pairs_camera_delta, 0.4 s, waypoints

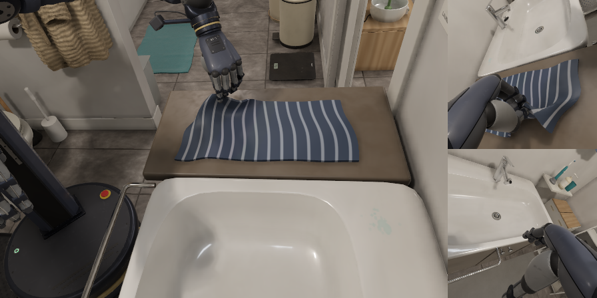R -294 43 469, 12 66 74, 61 54 -58, 96, tips 15 -12 123, 21 106 124, 4 106 125, -13 107 122, -28 104 102. L -9 -131 813, 13 68 72, -38 -64 67, 0, tips 16 -47 121, 21 -59 127, 5 -43 121, -13 -47 121, -28 -49 109. Camera 1434, -12 -66 -74

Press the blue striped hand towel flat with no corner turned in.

R: position x=+0 y=+0 z=+0 | L: position x=+0 y=-1 z=-1 rotation rx=+0.0 ry=-0.1 rz=+0.1 thumb thumb_x=+4 thumb_y=-24 thumb_z=-14 index index_x=-1 index_y=+25 index_z=-11 middle middle_x=+0 middle_y=+3 middle_z=-1 ring ring_x=+0 ring_y=+0 ring_z=+0 little little_x=+0 little_y=+0 little_z=+0
